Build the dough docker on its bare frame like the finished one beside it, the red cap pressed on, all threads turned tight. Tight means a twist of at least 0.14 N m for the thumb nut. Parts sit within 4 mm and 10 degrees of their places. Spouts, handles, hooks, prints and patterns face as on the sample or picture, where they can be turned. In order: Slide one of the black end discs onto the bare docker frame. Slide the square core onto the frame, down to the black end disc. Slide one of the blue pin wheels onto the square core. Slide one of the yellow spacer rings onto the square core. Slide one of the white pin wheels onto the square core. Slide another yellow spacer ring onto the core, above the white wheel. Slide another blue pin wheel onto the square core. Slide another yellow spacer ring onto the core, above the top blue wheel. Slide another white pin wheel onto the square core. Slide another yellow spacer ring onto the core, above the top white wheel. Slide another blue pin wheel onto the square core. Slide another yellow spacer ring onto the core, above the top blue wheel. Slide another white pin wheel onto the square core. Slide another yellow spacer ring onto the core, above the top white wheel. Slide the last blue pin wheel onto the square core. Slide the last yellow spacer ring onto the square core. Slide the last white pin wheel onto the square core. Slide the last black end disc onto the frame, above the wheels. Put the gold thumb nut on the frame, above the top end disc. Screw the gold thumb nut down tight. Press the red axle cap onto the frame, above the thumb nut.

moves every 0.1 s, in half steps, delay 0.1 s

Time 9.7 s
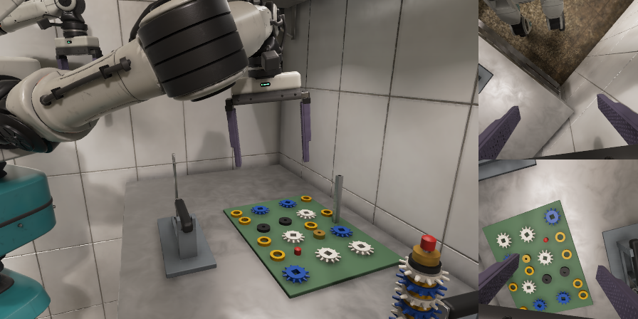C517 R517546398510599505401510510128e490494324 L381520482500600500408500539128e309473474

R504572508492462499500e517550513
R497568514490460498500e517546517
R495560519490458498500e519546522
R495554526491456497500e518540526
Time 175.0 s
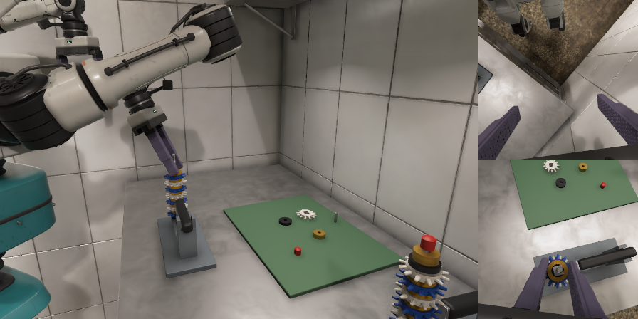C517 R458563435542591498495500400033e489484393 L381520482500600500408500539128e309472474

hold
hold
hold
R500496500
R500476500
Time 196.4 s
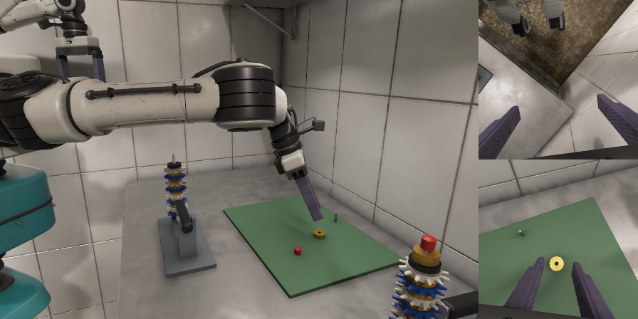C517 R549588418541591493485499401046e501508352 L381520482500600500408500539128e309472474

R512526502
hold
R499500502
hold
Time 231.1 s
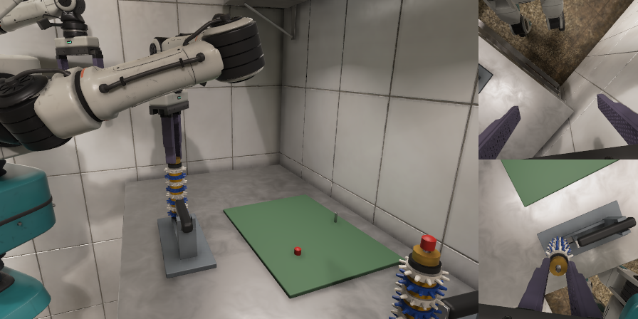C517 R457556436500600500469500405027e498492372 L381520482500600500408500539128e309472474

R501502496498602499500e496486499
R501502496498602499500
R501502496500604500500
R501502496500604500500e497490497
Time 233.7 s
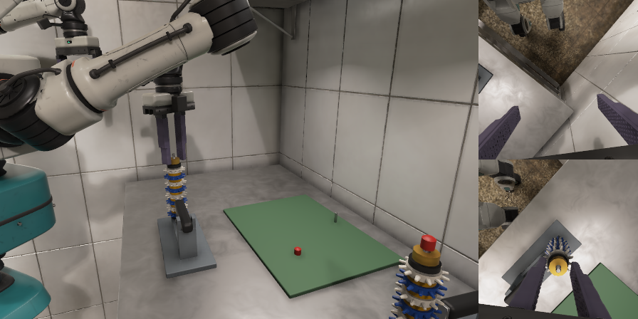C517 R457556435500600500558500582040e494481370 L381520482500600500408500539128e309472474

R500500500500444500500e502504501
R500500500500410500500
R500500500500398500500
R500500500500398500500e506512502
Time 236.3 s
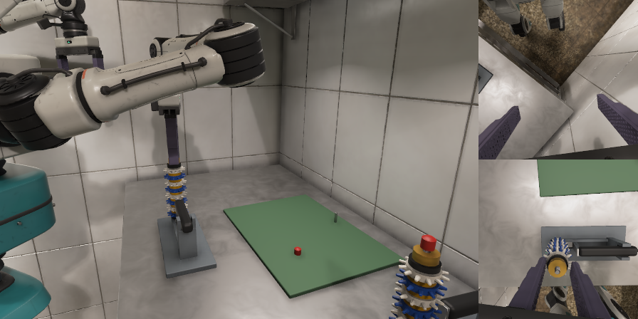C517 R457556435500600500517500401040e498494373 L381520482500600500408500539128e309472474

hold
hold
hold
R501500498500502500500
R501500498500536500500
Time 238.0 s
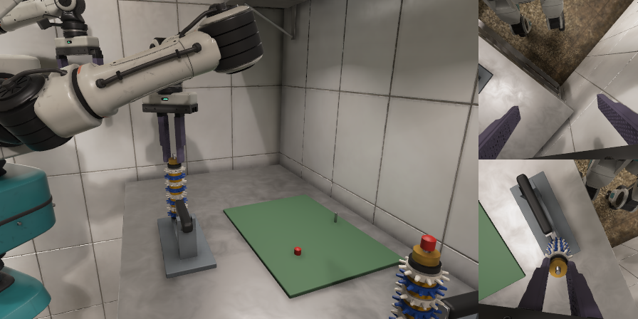C517 R457556435499600500407499536027e497488371 L381520482500600500408500539128e309472474

R500502500498604499500
R501500498500584500500e494488498
R501500498500560500500
R501502498500548500500
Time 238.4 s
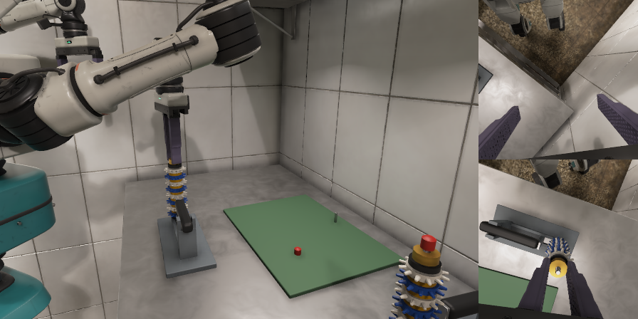C517 R457556435500600500456500590027e496485371 L381520482500600500408500539128e309472474

R501502498500544500500
R501500498500544500500
R501500498500546500500
R501500498500546500500
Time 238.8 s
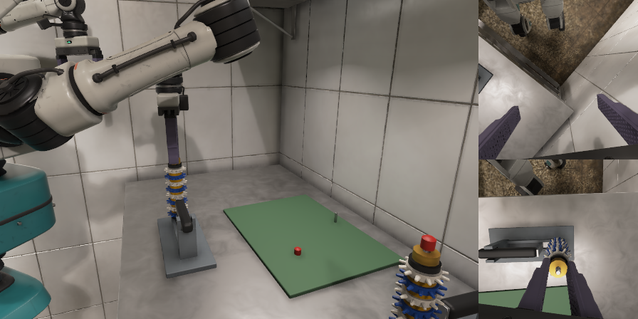C517 R457556435500600500485500599027e496484371 L381520482500600500408500539128e309472474

R501500496498544499500e496488499
R501500496498530499500
hold
R500500496500504500500
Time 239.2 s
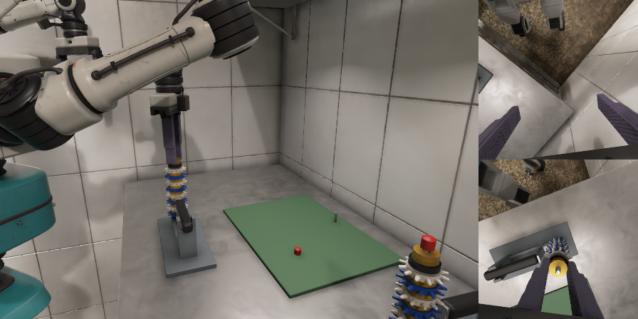C517 R457556436500600500517500599029e495483371 L381520482500600500408500539128e309472474

hold
hold
R501500498498500499511
hold
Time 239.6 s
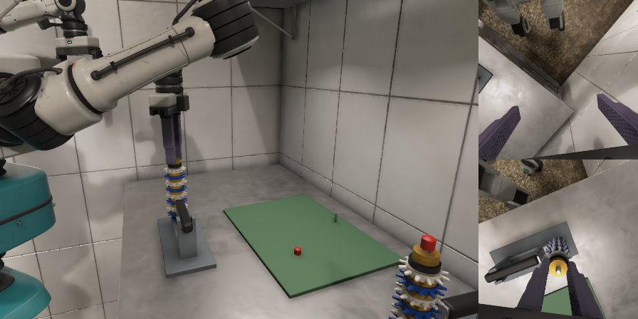C517 R457556436500600501520499598029e495483370 L381520482500600500408500539128e309472474

hold
hold
hold
R501482498
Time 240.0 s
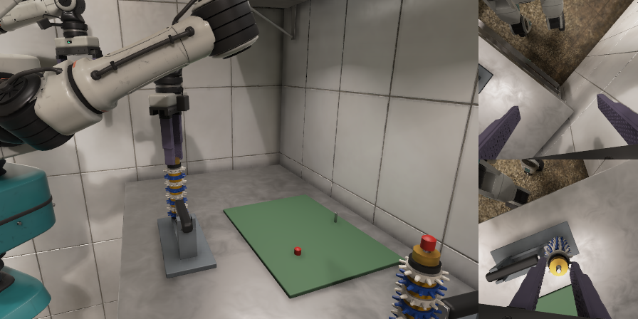C517 R457556435500600500520500598040e495483371 L381520482500600500408500539128e309472474

R503460497500496500500
R526452486500488500500
R555456473499482502500
R574478461501476503500
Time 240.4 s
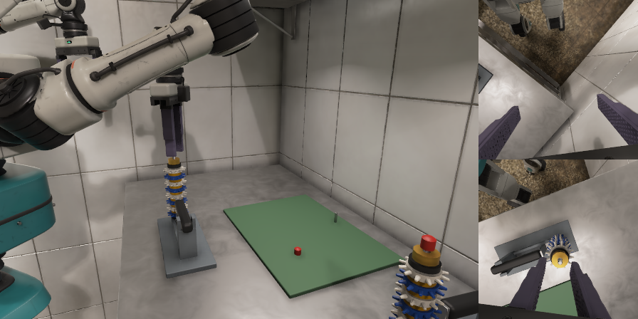C517 R459549434500600500515500599040e495482368 L381520482500600500408500539128e309472474

R584504457501472503500
R584524457499470504500e512552438
R583534456498470506500
R582540458497468507500
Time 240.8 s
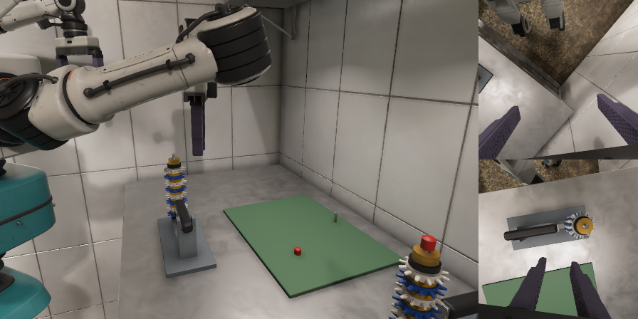C517 R477549425497600501495499600040e499493353 L381520482500600500408500539128e309472474

R579544459497468509500
R576544462497468509500
R573544463496466511500
R571546465493468512500
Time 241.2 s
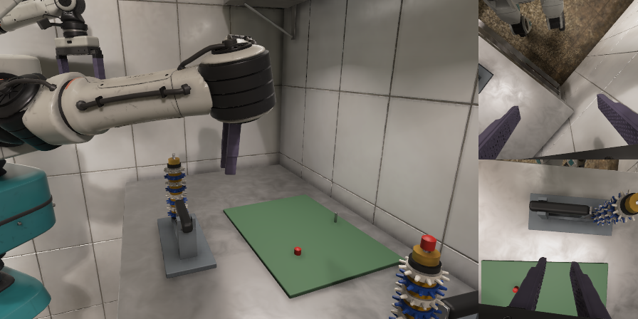C517 R494558416489599497471499596040e499504344 L381520482500600500408500539128e309472474

R568548466493468512500
R568550466491470512500
R568552466491470514500
R568556468491470514500
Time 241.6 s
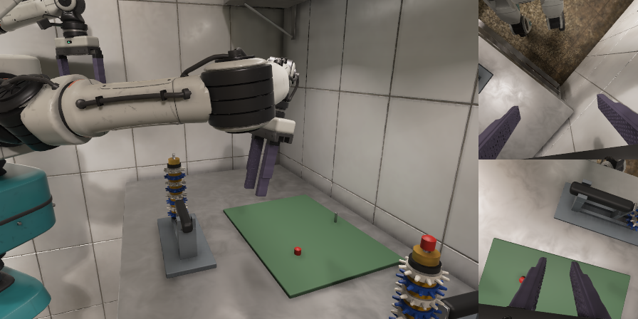C517 R510568408480597488449500586040e500506345 L381520482500600500408500539128e309472474

R569560468489472513500
R566566471487474512500
R561568474488476510500
R544562480492484505500
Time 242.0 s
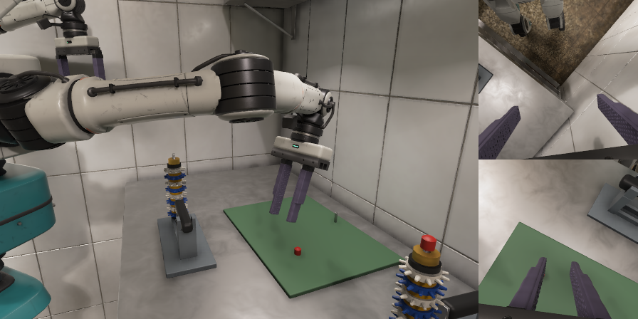C517 R525582401472593475432499574040e502506357 L381520482500600500408500539128e309472474

R525550490497492501500
R511530498
R504510501
hold
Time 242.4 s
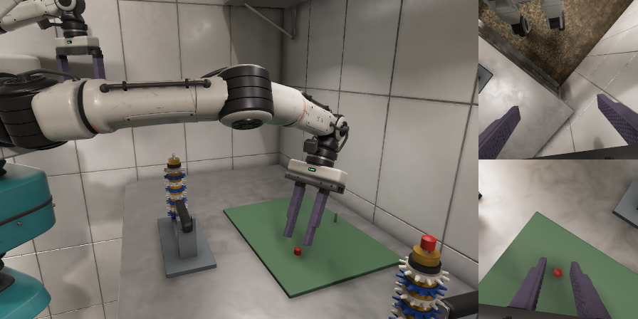C517 R532593398471591469427500568040e502510366 L381520482500600500408500539128e309472474

hold
R499518504500500500488
R499536504
R499536504e501522509
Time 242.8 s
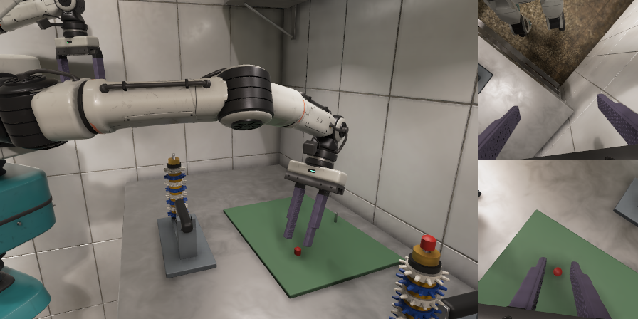C517 R532594398471591469427500568040e502510367 L381520482500600500408500539128e309472474

R500528500e500522504 Le500502500
R500516500
hold
hold
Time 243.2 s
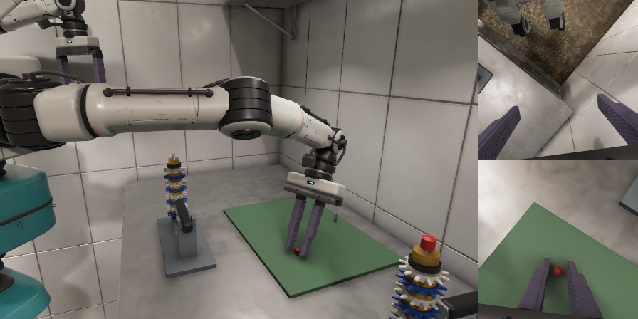C517 R531600398471591469427500568028e502514368 L381520482500600500408500539128e309472474

hold
hold
hold
R500500500500500500472
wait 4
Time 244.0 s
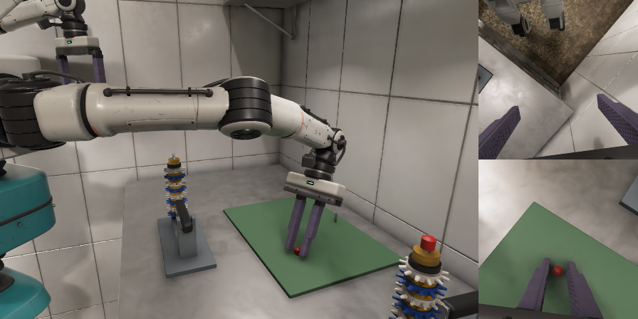C517 R531600398471591469427500568020e502514368 L381520482500600500408500539128e309472474

hold
R497488501
R493464502
R478442507
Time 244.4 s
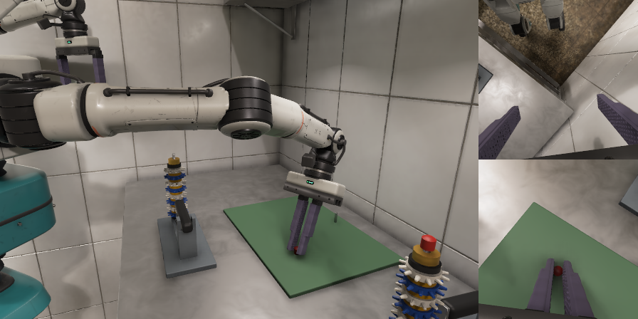C517 R531599398471591469427500568015e502514367 L381520482500600500408500539128e309472474

R454430515
R435426521
R425430523
R420436526
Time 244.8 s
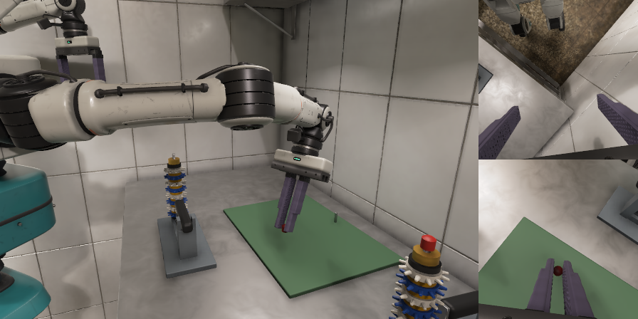C517 R522585401472591470427500568015e502509359 L381520482500600500408500539128e309472474

R417440529e498482493
R414442530e498480499
R413444532e499482508
R413446532e499482515
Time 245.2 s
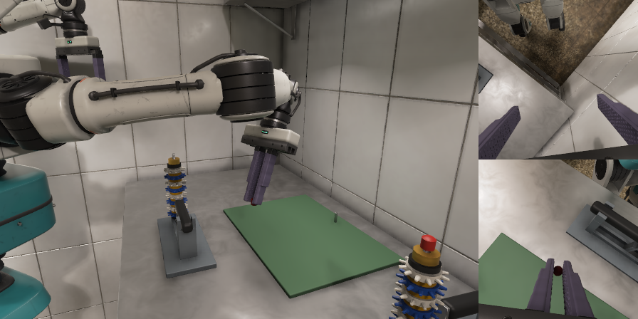C517 R504571408472591470427501568015e501505356 L381520482500600500408500539128e309472474

R413448534
R412450536
R413452538
R413454540
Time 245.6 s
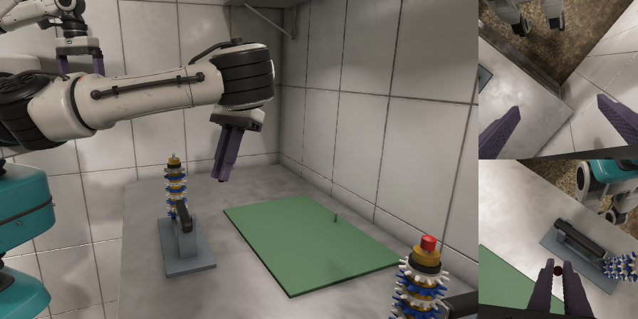C517 R485560415472591469427501568015e501501360 L381520482500600500408500539128e309472474

R412456542e490466550
R415460545e486462555
R417464550e481464561
R434476552
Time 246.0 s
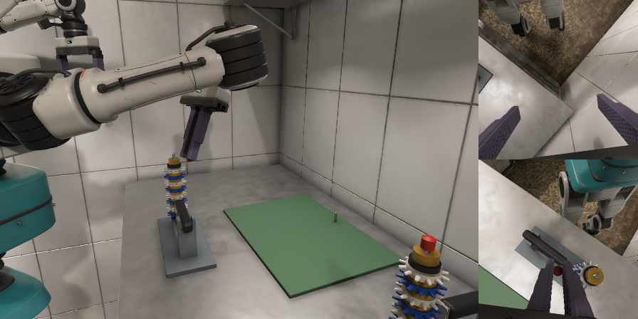C517 R466550424472591469427501568015e499494371 L381520482500600500408500539128e309472474

R462492550
R482502536
R494504515
hold
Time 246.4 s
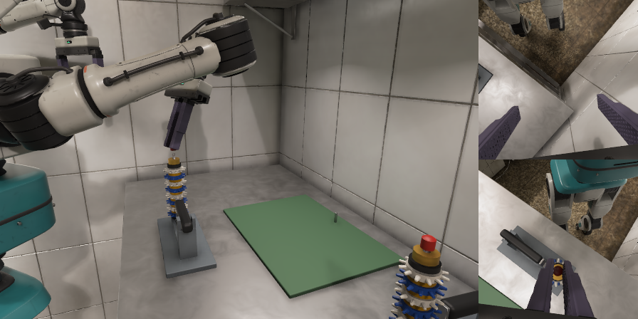C517 R456547433472591469427500568015e495490383 L381520482500600500408500539128e309472474

hold
R502500501
R502502501
R500506500
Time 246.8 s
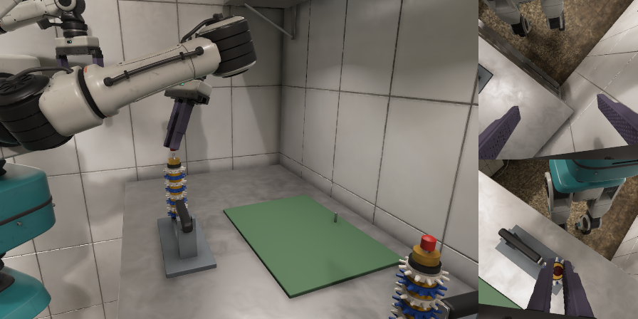C517 R455547434471591469427500568015e495490383 L381520482500600500408500539128e309472474

R498510499
R498512499
R501512498
R501512498
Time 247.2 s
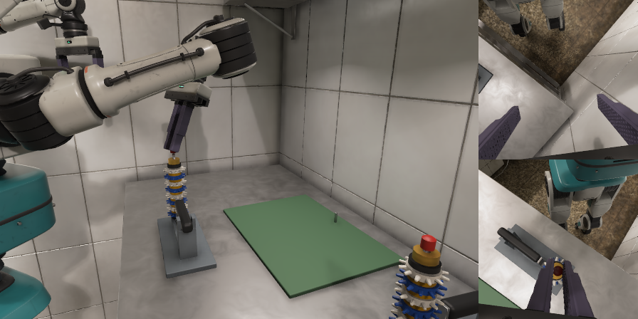C517 R455549434471591469427500568015e495491383 L381520482500600500408500539128e309472474

R500512500
R500510500
R500510500
R500512500
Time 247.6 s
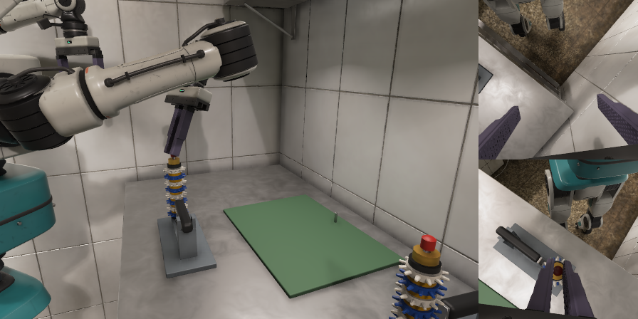C517 R455551434471591469427500568015e496492383 L381520482500600500408500539128e309472474

R500518500
R502522501
R502526501
R502530501
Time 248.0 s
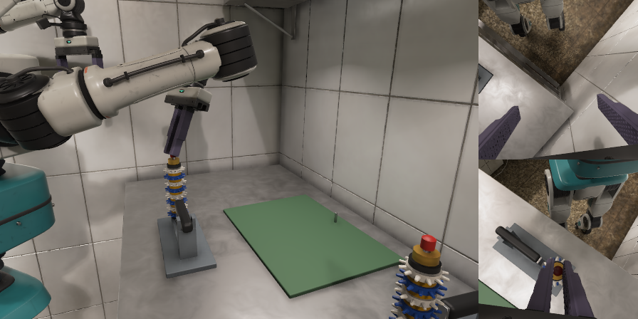C517 R455551434471591469427500568015e496492383 L381520482500600500408500539128e309472474

R502532501
hold
hold
hold
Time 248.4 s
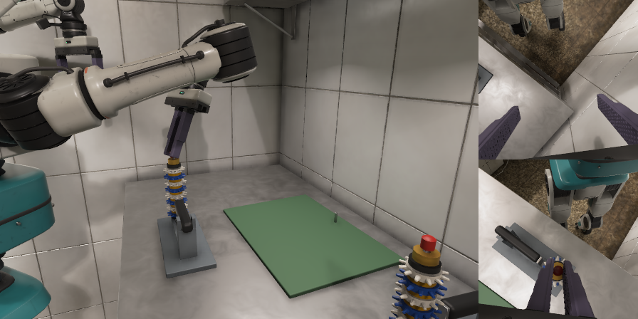C517 R455552434471591469426500568015e496493383 L381520482500600500408500539128e309472474

R501502503500500500500
hold
hold
R500502500
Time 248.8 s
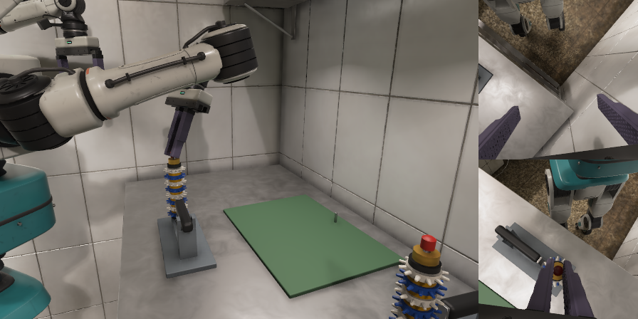C517 R455552434471590469426500568015e496493383 L381520482500600500408500539128e309472474

R500500500
hold
hold
hold
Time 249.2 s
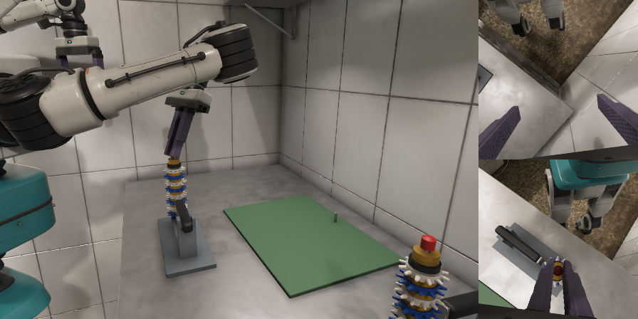C517 R455553434471591469426500568015e496493383 L381520482500600500408500539128e309472474

R499500502500500500530
hold
R500500500
hold
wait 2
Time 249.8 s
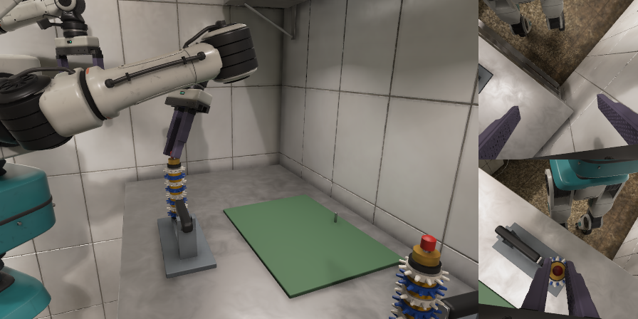C517 R455552434471591469426500568034e496493383 L381520482500600500408500539128e309472474

hold
R500498500
R500492500500502500500
R501472498
R501444498
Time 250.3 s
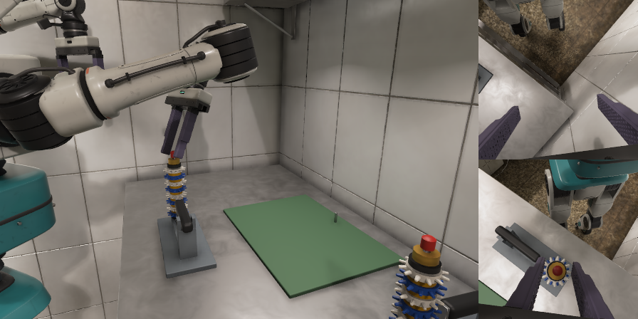C517 R455552434471591469427500568045e496492383 L381520482500600500408500539128e309472474

R500428500
R500426500
R500438500
R500454500
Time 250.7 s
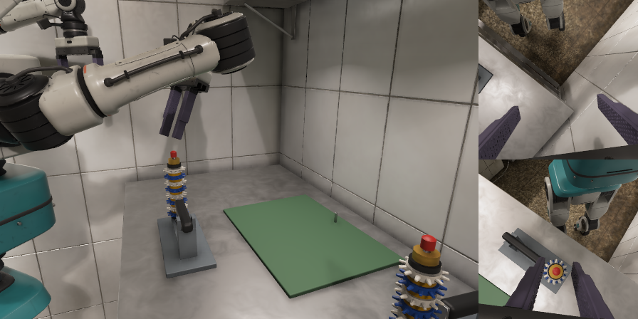C517 R455537434471591470427499568045e494488383 L381520482500600500408500539128e309472474

R498474499e492484504
R500490500
R500498500
hold
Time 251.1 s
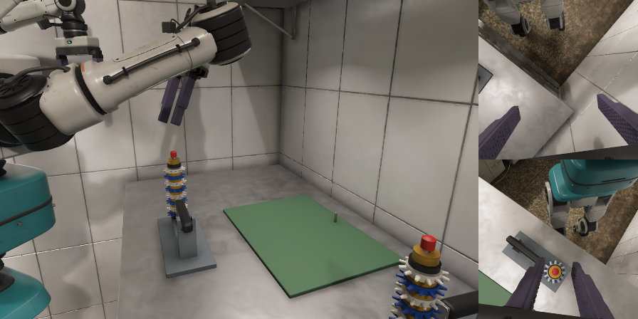C517 R455531434471591469427500568045e493485383 L381520482500600500408500539128e309472474

hold
hold
hold
hold
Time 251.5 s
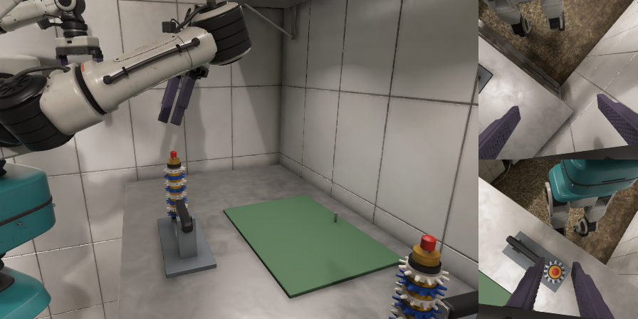C517 R455531434471591469427500568045e493485383 L381520482500600500408500539128e309472474

hold
hold
hold
hold
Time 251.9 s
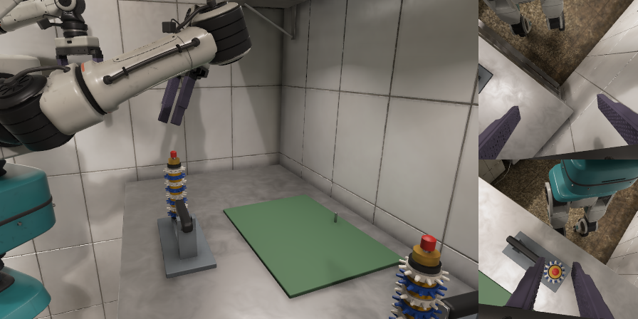C517 R455531434471591469427500568045e493485383 L381520482500600500408500539128e309472474

done
